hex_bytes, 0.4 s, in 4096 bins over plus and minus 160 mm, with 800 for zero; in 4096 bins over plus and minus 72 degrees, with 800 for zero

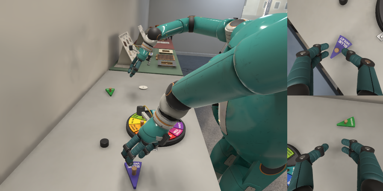R -48 312 990, -47 88 -5, -10 1 100, 32, tips 0 -25 145, 12 24 146, -12 24 146. L -1 383 424, -42 90 12, 71 25 65, 32, tips 0 25 145, 12 -24 147, -12 -24 147. Base. Camera 460, 2 41 91, 100 -5 0

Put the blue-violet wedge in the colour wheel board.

800800800800800800BE280080080080080080080080080079883894480680E7FED448007B47FD8008557FF80085E7FD800800800
